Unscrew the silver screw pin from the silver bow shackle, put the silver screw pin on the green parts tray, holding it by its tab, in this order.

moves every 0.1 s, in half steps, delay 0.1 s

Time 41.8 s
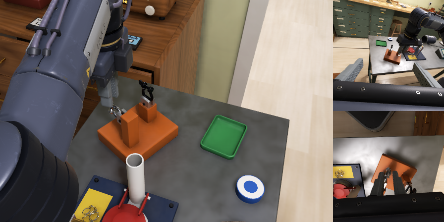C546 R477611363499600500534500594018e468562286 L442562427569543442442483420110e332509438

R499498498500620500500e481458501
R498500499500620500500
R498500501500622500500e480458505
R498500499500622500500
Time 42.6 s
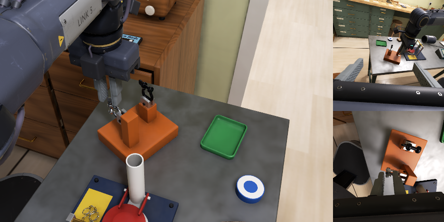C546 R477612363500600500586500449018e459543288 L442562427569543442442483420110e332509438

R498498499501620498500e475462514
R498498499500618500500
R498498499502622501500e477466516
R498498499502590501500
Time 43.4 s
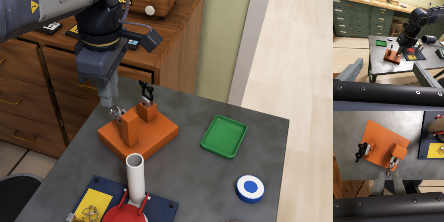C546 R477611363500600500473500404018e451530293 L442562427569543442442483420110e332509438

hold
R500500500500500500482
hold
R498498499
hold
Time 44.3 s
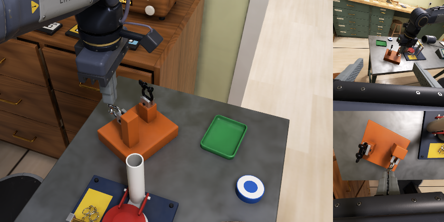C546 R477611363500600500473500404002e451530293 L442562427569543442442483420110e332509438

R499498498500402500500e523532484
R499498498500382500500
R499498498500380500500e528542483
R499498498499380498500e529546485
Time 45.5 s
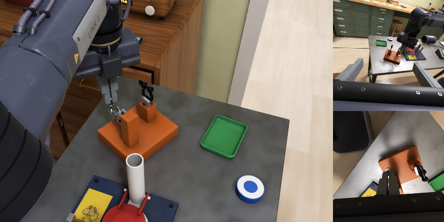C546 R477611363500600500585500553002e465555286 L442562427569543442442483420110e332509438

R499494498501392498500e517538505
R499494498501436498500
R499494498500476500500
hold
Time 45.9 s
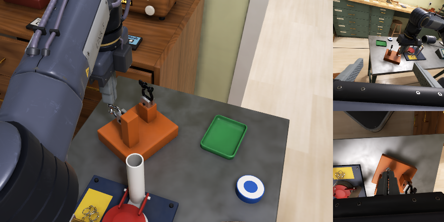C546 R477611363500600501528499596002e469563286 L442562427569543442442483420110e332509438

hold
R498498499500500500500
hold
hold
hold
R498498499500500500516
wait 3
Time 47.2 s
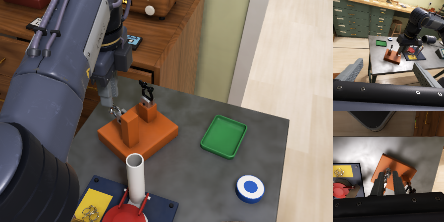C546 R477611363500600500526500597018e469563286 L442562427569543442442483420110e332508438

R498498499500592500500e486466498
R499498498500616500500e484462500
R499498498500622500500
R498498499500620500500e480456505
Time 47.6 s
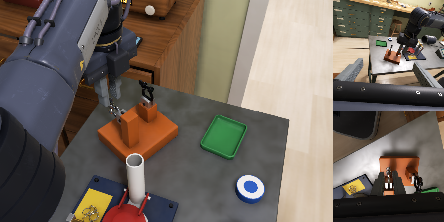C546 R477611363500600500574500567018e466557286 L442562427569543442442483420110e332508438

R498498501500618500500
R498500499500620500500e479460507
R498500499500620500500
R498500499500620500500e476458510
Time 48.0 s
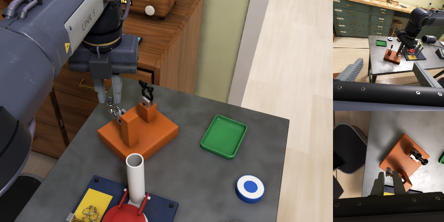C546 R477611363500600500599500485018e461547287 L442562427569543442442483420110e332508438

R498498499500620500500
R498498499500620500500e475460514
R498496499501620498500
R498498499501620498500e475462516
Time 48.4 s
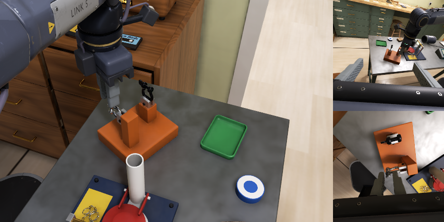C546 R477611363500600499549500413018e456537290 L442562427569543442442483420110e332509438

R498498499502616501500
R498500499502578501500
R498498499
R498498499500504500500
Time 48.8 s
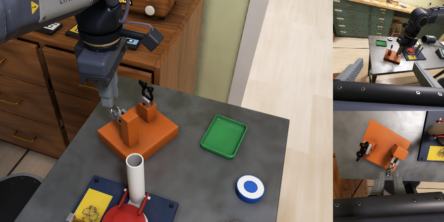C546 R477611363500600500475500403018e451530293 L442562427569543442442483420110e332509438

hold
R498498499500500500482
hold
hold
hold
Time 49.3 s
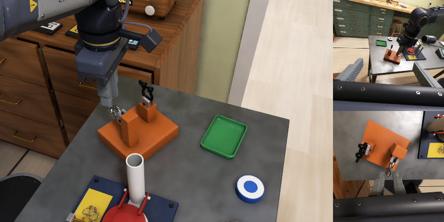C546 R477611363500600500473500404018e451530293 L442562427569543442442483420110e332509438

hold
R499500498
R499500498500494500500
R499500498500454500500e513518489
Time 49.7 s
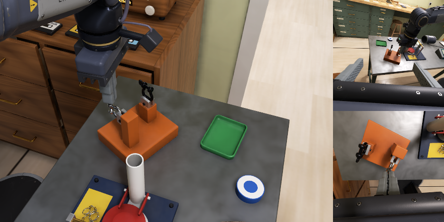C546 R477611363500600500473500404002e451530293 L442562427569543442442483420110e332509438

R499500498500408500500
R499500498500384500500e528540483
R499500498498382499500
R499500498498380499500e529546485
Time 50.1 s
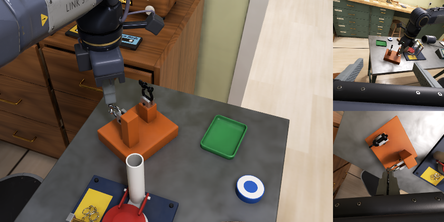C546 R477611363500600500539500408002e454535290 L442562427569543442442483420110e332508438

R499500498500378500500
R499500498500380500500e529548487
R499500498500380500500
R498498499500378500500e527548493
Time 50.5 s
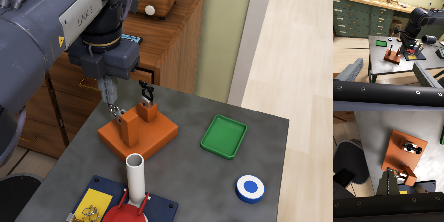C546 R477611363500600500596500474002e460545287 L442562427569543442442483420110e332509438

R498498499500382500500
R498498499500378500500e523548498
R498496499501382498500
R499496498500380500500e521546500
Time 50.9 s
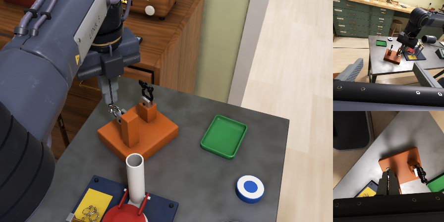C546 R477611363500600500581500558002e465554286 L442562427569543442442483420110e332509438

R499496498500384500500
R499494498500426500500
R499496498500472500500
hold
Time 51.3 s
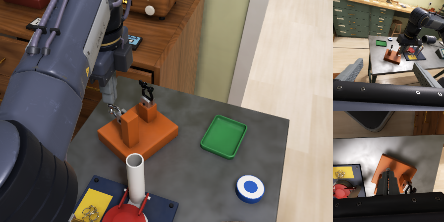C546 R477611363500600500527500596002e468562286 L442562427569543442442483420110e332508438

hold
R498498499500500500500
hold
hold
hold
R498498499500500500516
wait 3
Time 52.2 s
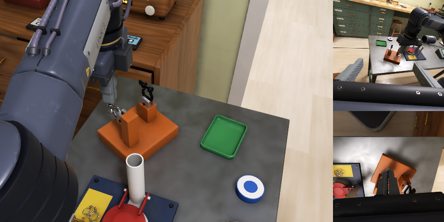C546 R477611363500600500526500597002e469562286 L442562427569543442442483420110e332508438

hold
hold
R498500499500502500500
R498498499500538500500
R498496499500586500500e486468498
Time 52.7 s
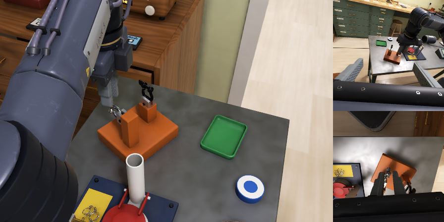C546 R477611363499600500526500597018e469562286 L442562427569543442442483420110e332508438

R498496499501612498500e484462500
R498500499500620500500
R499500498500620500500e479456502
R498500499500622500500
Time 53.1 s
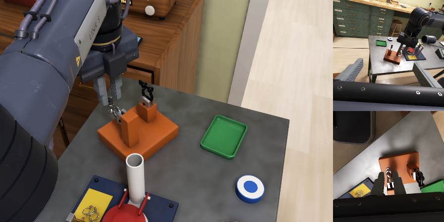C546 R477611363500600500584500554018e465554286 L442562427569543442442483420110e332508438

R496500499500620500500e477456506
R498498499500620500500
R498498499500618500500e478458511
R498498499500620500500
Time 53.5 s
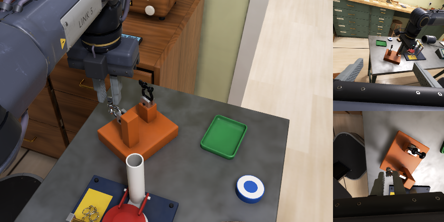C546 R477611363500600500594500467018e460544288 L442562427569543442442483420110e332508438

R498500499502618501500e476462512
R498498499502622499500
R498498499500622500500e474462518
R498498499500620500500
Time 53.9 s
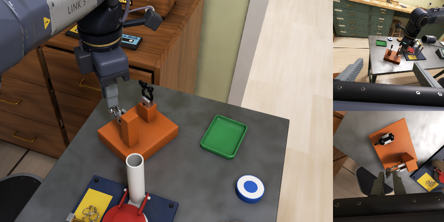C546 R477611363500600500533500406018e454535290 L442562427569543442442483420110e332508438

R498498499500584500500e484478512
R498498499500538500500
hold
hold
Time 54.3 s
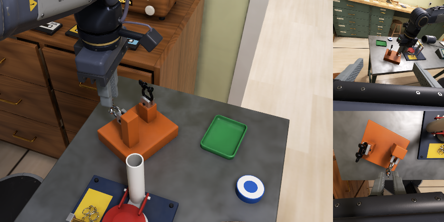C546 R477611363500600500473499404018e451530293 L442562427569543442442483420110e332508438

R498498499501500498482
hold
hold
hold
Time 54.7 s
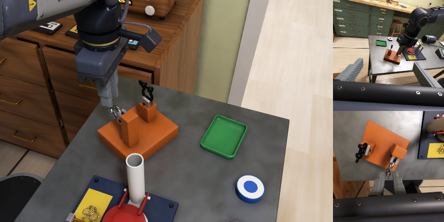C546 R477611363500600500473500404018e450530293 L442562427569543442442483420110e332508438

hold
hold
R499498498500498500500
R497498497499464502500
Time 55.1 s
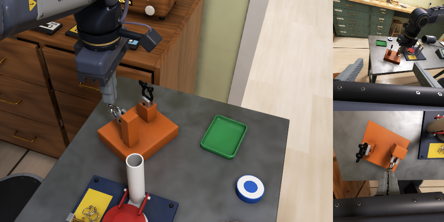C546 R477611363501600500473500404002e450530293 L442562427569543442442483420110e332508438

R497498497499416502500e521528485
R497498497500388500500
R497498497500380500500e528542483
R497498497498380499500
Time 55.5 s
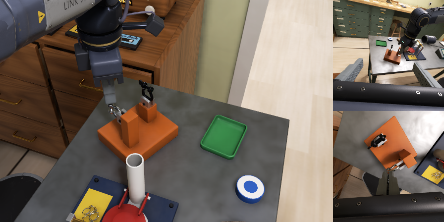C546 R477611363500600501535500406002e453534291 L442562427569543442442483420110e332508438

R497498497498380499500e530546488
R497498497498378499500
R499498498498378501500e529550492
R499498498498378501500
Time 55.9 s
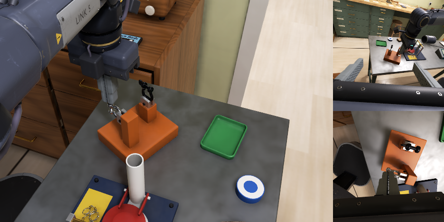C546 R477611363500600501595500468002e459543287 L442562427569543442442483420110e332508438

R499496498500378500500e526548497
R499496498500378500500
R499496498498378499500e523546498
R499494498499380498500
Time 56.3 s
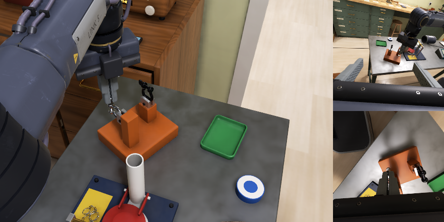C546 R477611363499600500583500555002e464553286 L442562427569543442442483420110e332508438

R499494498500382500500e518542501
R499494498500418500500
R499494498501464498500
hold
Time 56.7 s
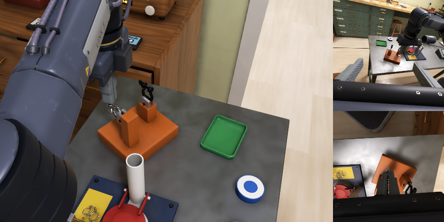C546 R477611363500600500528500596002e468562286 L442562427569543442442483420110e332509438

hold
R498498499500500500500
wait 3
R498498499500502500516
hold
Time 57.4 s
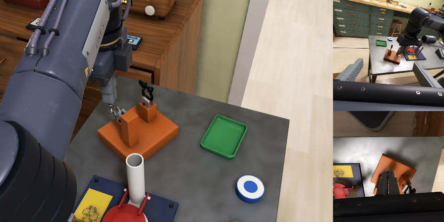C546 R477611363500600501526499596002e468562286 L442562427569543442442483420110e332509438

hold
hold
hold
hold
R498498499500508500500
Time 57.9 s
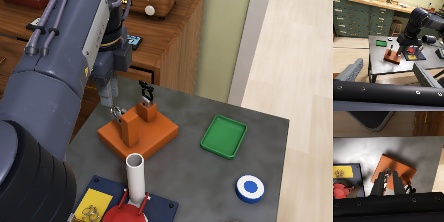C546 R477611363500600501527499596018e468562286 L442562427569543442442483420110e332509438

R498498499498550499500
R499496498498594499500e485464500
R498496499500614500500
R498498499500620500500e480458498
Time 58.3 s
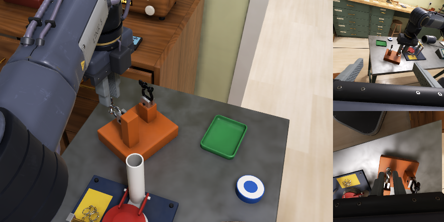C546 R477611363500600500559500581018e467557286 L442562427569543442442483420110e332509438

R498500499500622500500
R498500499500620500500e478458504
R498498499500618500500
R498498499501620498500e477458508
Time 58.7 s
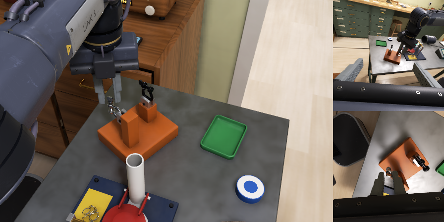C546 R477611363500600500600500504018e462548287 L442562427569543442442483420110e332509438

R498498499501622498500
R498500499502618501500e476460512
R498500499502622501500
R498498499500618500500e475462516
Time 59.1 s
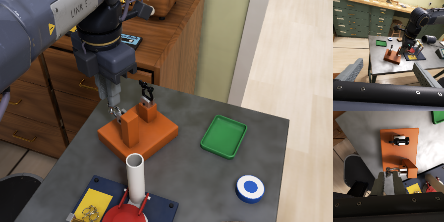C546 R477611363500600500565500424018e456538289 L442562427569543442442483420110e332508438

R498498499500620500500
R498498499500612500500e479470517
R498498499500570500500
hold
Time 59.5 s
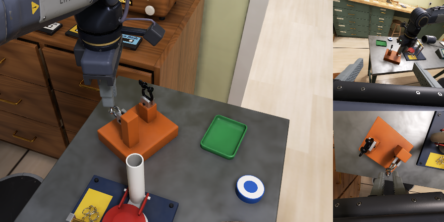C546 R477611363500600499484499401018e451530293 L442562427569543442442483420110e332509438

hold
R498498499501500498500
hold
R498498499500500500500
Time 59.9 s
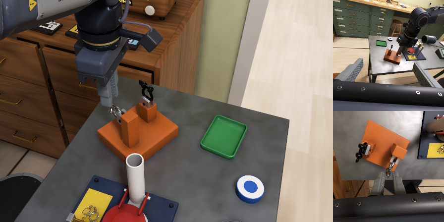C546 R477611363500600500473500404018e450529294 L442562427569543442442483420110e332509438

R498498499500500500482
hold
hold
hold
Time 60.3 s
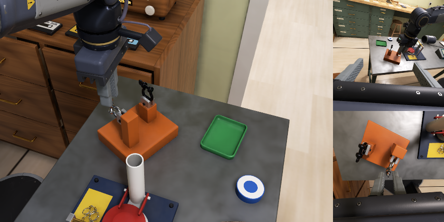C546 R477611363500600500473500404018e450529294 L442562427569543442442483420110e332509438

hold
hold
R499500498500492500500
R499500498500450500500
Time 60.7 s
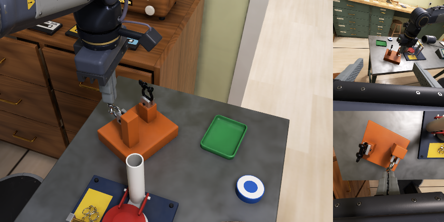C546 R477611363500600500473500404002e450529294 L442562427569543442442483420110e332509438

R499500498500404500500e523530484
R499500498500382500500
R499500498500378500500e530544481
R498500499498380499500
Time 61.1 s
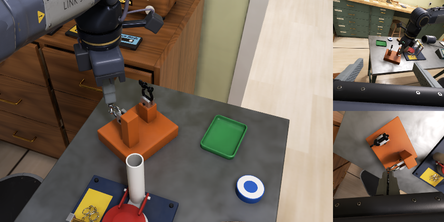C546 R477611363500600501541500409002e453534291 L442562427569543442442483420110e332508438

R498500499498380499500e530548488
R498500499500382500500
R498500499500378500500e528550489
R498498499498378499500
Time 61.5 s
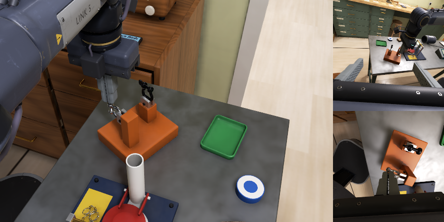C546 R477611363500600501597500475002e459544287 L442562427569543442442483420110e332509438

R498498499498380499500e526548495
R498498499500382500500
R498496499500380500500e523548498
R498496499500378500500
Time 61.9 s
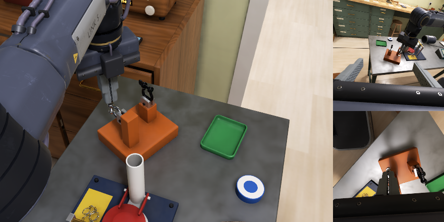C546 R477611363500600500580500561002e465554286 L442562427569543442442483420110e332509438

R498496499500390500500e518538503
R498494499500430500500
hold
hold
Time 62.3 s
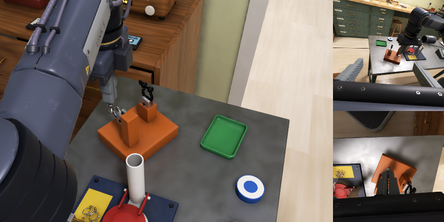C546 R477611363499600500527500596002e468562286 L442562427569543442442483420110e332509438

hold
R498498499500500500500
hold
hold
hold
R498498499500500500516
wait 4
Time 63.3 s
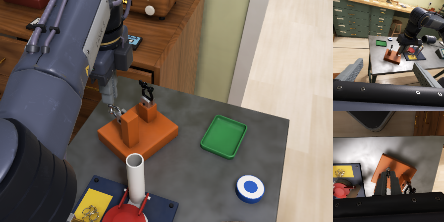C546 R477611363499600500527500596015e468562286 L442562427569543442442483420110e332509438

hold
R498498499500518500500
R498498499501564498500e490476499
R496498499501604498500
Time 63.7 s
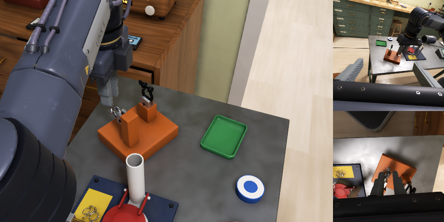C546 R477611363499600500532500595018e468561286 L442562427569543442442483420110e332509438

R496498499500620500500e479456500
R498498499500620500500
R498500499500618500500e480458505
R498500499500622500500
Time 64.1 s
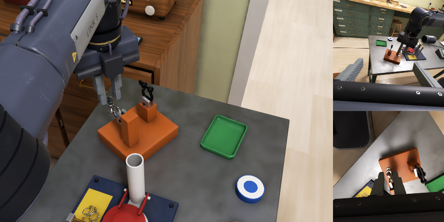C546 R477611363500600500591500541018e464552286 L442562427569543442442483420110e332509438

R498500499502622501500e477458506
R498498499502620501500
R498498499500620500500e476460512
R498498499500622500500
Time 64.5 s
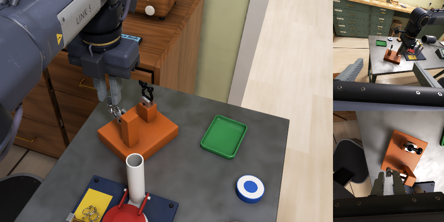C546 R477611363500600500589500455018e459542288 L442562427569543442442483420110e332508438

R498498499500620500500e475460516
R498498499501622498500
R498498499501620498500e477466516
R498498499502600501500
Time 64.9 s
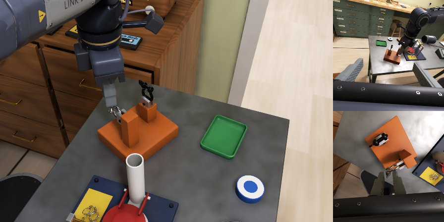C546 R477611363500600499519499402018e453533292 L442562427569543442442483420110e332509438

R500498500502556501500
hold
hold
R498500499500498500482
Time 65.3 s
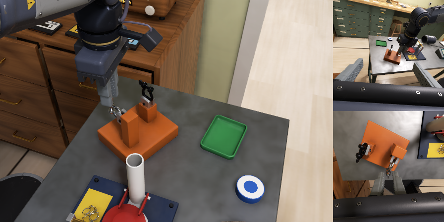C546 R477611363500600500472500404018e450529293 L442562427569543442442483420110e332509438

hold
hold
hold
hold
hold
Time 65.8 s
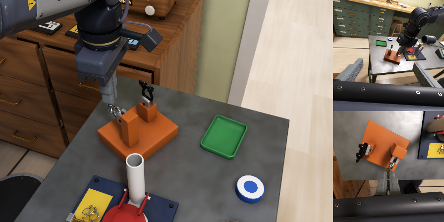C546 R477611363500600500473500404002e450529293 L442562427569543442442483420110e332509438

R497498497500498500500
R497498497500464500500
R497498497500420500500e518524486
R497498497498396499500
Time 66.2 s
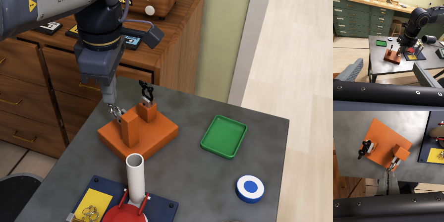C546 R477611363500600500492500400002e450530293 L442562427569543442442483420110e332509438

R496498499498392499500e527538485
R496498499498388499500
R497498497500390500500e525542486
R497498497500388500500
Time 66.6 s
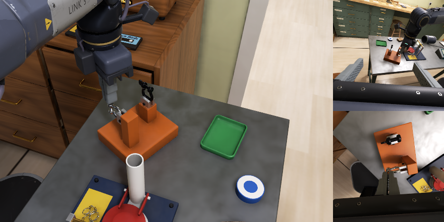C546 R477611363500600500566500425002e456537290 L442562427569543442442483420110e332509438

R497498497498390499500e527544491
R497498497498386499500
R497496497500388500500e525546493
R497496497498388499500
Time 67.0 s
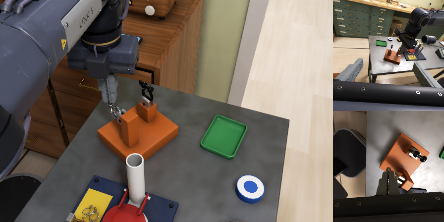C546 R477611363500600501600500497002e461546287 L442562427569543442442483420110e332509438

R497496497498388499500e521542498
R497494497498386499500
R499494498498392499500e520540502
R499494498498428499500
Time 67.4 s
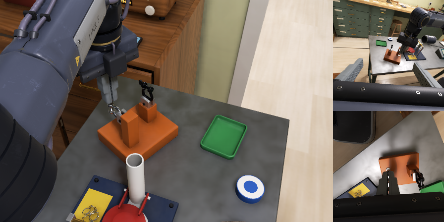C546 R477611363500600500570500571002e465555286 L442562427569543442442483420110e332509438

R498496499500470500500
hold
hold
R499498498
R499494498
